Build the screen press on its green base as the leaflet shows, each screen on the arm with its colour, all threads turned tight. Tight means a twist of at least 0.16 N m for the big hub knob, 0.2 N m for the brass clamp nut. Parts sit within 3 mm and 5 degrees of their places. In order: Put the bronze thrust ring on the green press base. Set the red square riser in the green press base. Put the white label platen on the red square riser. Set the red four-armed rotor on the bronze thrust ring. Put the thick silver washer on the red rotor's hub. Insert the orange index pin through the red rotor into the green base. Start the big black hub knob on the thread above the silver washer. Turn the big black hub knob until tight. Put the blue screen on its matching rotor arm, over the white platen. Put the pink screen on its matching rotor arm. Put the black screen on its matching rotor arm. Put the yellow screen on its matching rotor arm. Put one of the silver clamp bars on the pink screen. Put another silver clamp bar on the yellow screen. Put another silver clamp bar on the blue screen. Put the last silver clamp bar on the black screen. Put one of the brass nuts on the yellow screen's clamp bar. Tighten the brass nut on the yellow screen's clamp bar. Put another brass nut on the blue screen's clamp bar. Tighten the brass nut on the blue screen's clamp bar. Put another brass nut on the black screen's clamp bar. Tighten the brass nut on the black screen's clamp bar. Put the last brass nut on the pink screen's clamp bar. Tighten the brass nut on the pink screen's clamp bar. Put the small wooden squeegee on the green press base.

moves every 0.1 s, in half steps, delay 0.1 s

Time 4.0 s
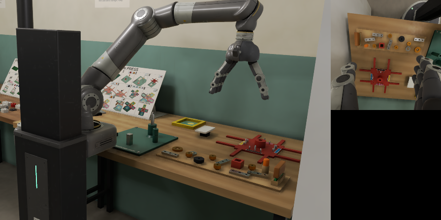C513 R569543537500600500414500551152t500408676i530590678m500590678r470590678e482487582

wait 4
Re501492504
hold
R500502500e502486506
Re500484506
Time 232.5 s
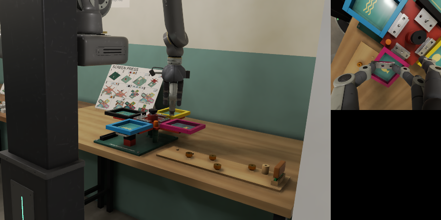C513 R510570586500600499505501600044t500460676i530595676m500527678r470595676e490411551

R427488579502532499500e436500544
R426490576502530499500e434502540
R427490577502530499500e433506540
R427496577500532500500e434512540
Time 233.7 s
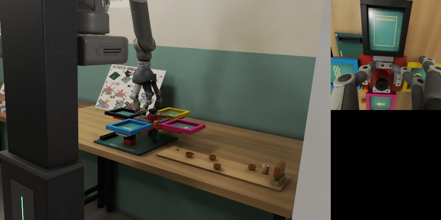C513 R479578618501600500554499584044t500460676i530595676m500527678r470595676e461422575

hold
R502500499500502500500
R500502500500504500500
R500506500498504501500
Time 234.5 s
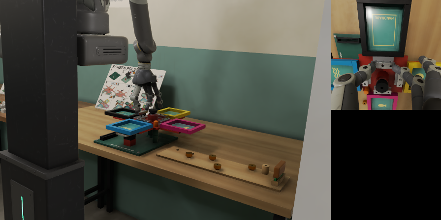C513 R479580618501600499557500582044t500460676i530595676m500527678r470595676e462423576

R500510500
R500510500
R500510500
R500510500
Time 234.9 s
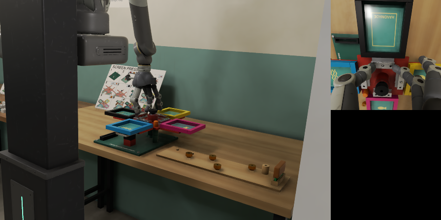C513 R479583618500600499557500582044t500460676i530595676m500527678r470595676e462425577

R499510498
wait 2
Ri500500501r500499500
Rt500508498i500505498m500489496r500505498
Rt500500499i500518490m500503499r500516492
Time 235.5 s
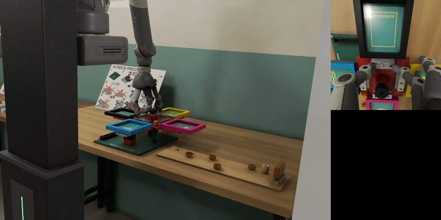C513 R479584618500600499557500582044t500461676i530595676m500527678r470595676e462427578

Rt500494500i500524485m500515500r500522487
Rt500492501i500519487m500517501
R500502500t500491501i500513490r500514489
Rt500492500i500507494r500510492
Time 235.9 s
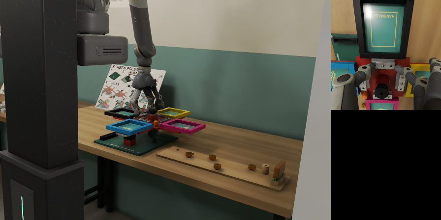C513 R479584618500600499557500582058t500458675i530617663m500539678r470615665e462427578

Rm500502500
R499500498t500500501m500497500
R500472500t500511501m500488500
R502436499t500512500m500488500
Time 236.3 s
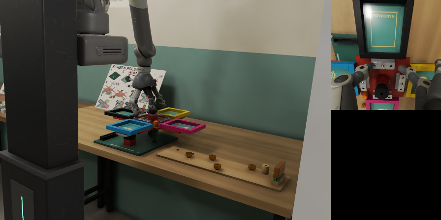C513 R479585618500600499557501582069t500452676i530624657m500544678r470625657e462427578

R517428479t500512500m500488500
R536442450500498500500t500506500m500494500
R553472431t500506500m500496500
R562498420t500502499m500498499
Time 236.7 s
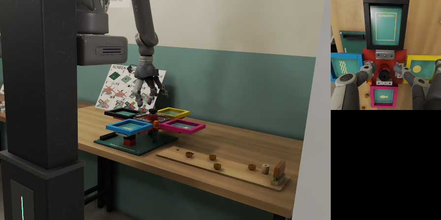C513 R483571613501600500556500583043t500464676i530624657m500530678r470625657e463415570

R563512415t500505499i500498502m500492498r500498502
R563514415t500502499i500501500m500498499r500499500
R563514415500498500500t500506499i500497503m500493498r500498502
R563514415t500501500i500500499m500503501r500501499
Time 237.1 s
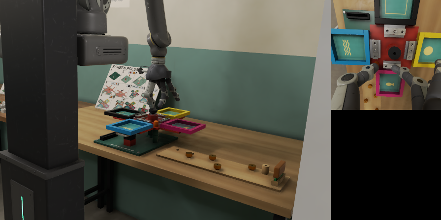C513 R497572595500600500556500583033t500468675i530624657m500525677r470624658e476412562

R563514415i500501499r500504496
R562514413i500505496r500503497
R563514415500498500500r500503497
R561516416i500502498r500504496
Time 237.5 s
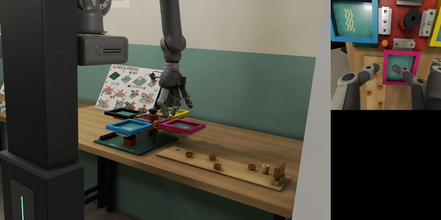C513 R511575576500600500555500583034t500470675i530623659m500527678r470622659e490412553

R563514415
R561514416
R561514416500498500500
R563514415
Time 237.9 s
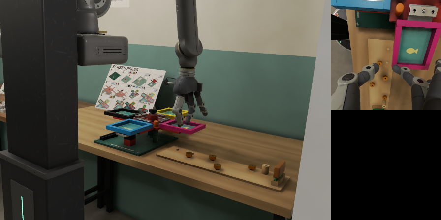C513 R525579557500600500554500584034t500470675i530625657m500528678r470622660e504414541

R565514415
R563516415
R561518416
R561520418500498500500
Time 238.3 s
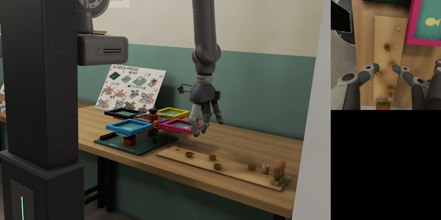C513 R539582539500600500553500585034t500470675i530625657m500528678r470622660e516418525

R554536426
R545554439
R527558463
R511552486
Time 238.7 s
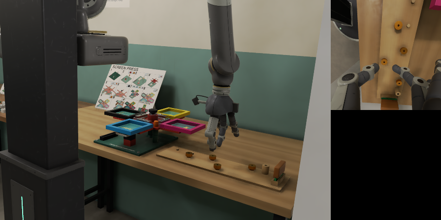C513 R551590522499600500553500585035t500470675i530625657m500528678r470622660e525427512

R499532498
hold
hold
hold
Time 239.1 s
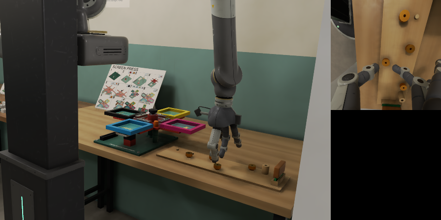C513 R553598521500600500553500585035t500470675i530625657m500528678r470622660e529433512

R501520502
R499540504499498498500
R499542504
R501530502500500500500
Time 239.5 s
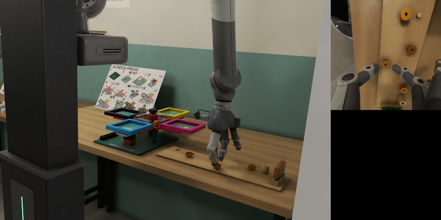C513 R552602521500600500552500585035t500470675i530625657m500528678r470622660e530437513

R499516498
hold
hold
Rt500503500m500496500r500503497
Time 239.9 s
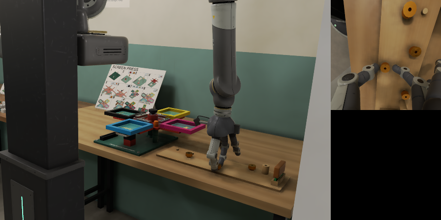C513 R553606521500600500552500585035t500470675i530625657m500528678r470622660e532441514

Rt500504500m500495500
hold
Rt500504500m500495500
Rt500504500m500495500
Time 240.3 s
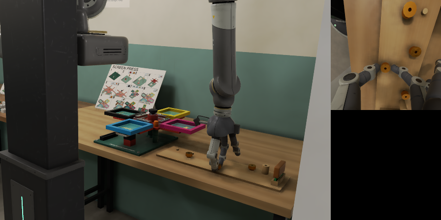C513 R553606521500600500552500585027t500473675i530625657m500523678r470621660e532441514

Rt500500501m500495500
Rt500501500i500499501m500496499r500503497
Rt500506498i500494505m500490496r500500499
R498500501t500511496i500493506m500484493r500496503
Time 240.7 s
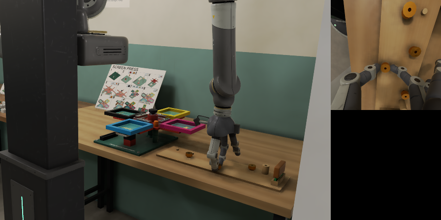C513 R553606521500600500552500585024t500474676i530624657m500521678r470620661e532441514

Rt500511496i500492506r500494505
Rt500512496i500492506m500484494r500495504
R500494500i500492506r500496503
R500490500i500492505
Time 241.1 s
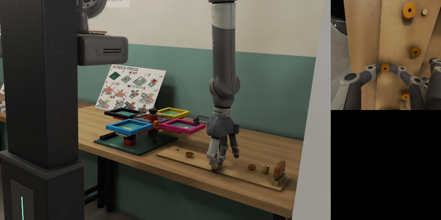C513 R552606521500600500552500585021t500475675i530614665m500520677r470612667e532441514

R500486500i500492505r500497502
R500482500i500492505
R500476500i500492505
R500476500i500492505r500499501
